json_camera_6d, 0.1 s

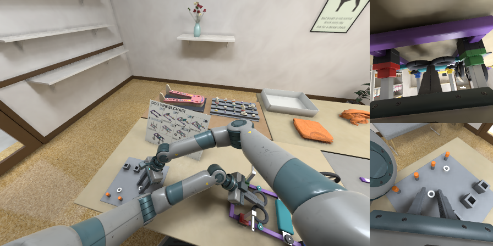R -232 337 646, -54 77 33, -47 -60 65, 35. L 350 377 574, 81 58 9, 37 -63 68, 0. Base. Head 0 43. Camera 710, 0 -73 -68
{"right": {"position": [-0.232, 0.337, 0.646], "rotation": [-0.698, -0.197, -0.689, -0.468, -0.602, 0.647], "gripper": 0.035}, "left": {"position": [0.350, 0.377, 0.574], "rotation": [-0.449, 0.515, 0.730, 0.375, -0.633, 0.677], "gripper": 0.000}, "base": [0.000, 0.000, 0.000], "head": [-0.002, 0.747]}

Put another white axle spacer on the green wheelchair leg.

{"right": {"position": [-0.236, 0.342, 0.649], "rotation": [-0.700, -0.202, -0.685, -0.461, -0.604, 0.650], "gripper": 0.035}, "left": {"position": [0.350, 0.381, 0.577], "rotation": [-0.462, 0.508, 0.727, 0.376, -0.631, 0.679], "gripper": 0.005}, "base": [0.000, 0.000, 0.000], "head": [-0.001, 0.747]}
